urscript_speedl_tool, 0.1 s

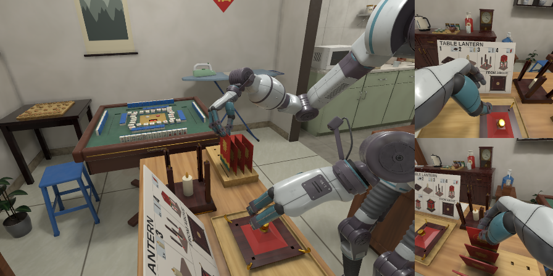R 59 362 793, 12 86 -50, -97 -1 -25, 0, tips 22 47 153, 34 66 155, 9 67 154. L 131 368 382, -27 84 48, 87 1 49, 57, tips 22 -20 153, 30 -97 154, 5 -97 154. Camera 576, -1 44 90, 100 3 0

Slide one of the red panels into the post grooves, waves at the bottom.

speedl(in_tool([0.121, 0.002, -0.199, 0.00, 0.00, 0.00]), a=5) # right
rq_move(255) # right
set_thumb([0.000, 0.000, 0.000]) # right
set_index([0.000, 0.000, 0.000]) # right
set_middle([0.000, 0.000, 0.000]) # right
speedl(in_tool([0.000, 0.000, 0.000, 0.00, 0.00, 0.00]), a=5) # left
rq_move(132) # left
set_thumb([0.000, 0.000, 0.000]) # left
set_index([0.000, 0.000, 0.000]) # left
set_middle([0.000, 0.000, 0.000]) # left
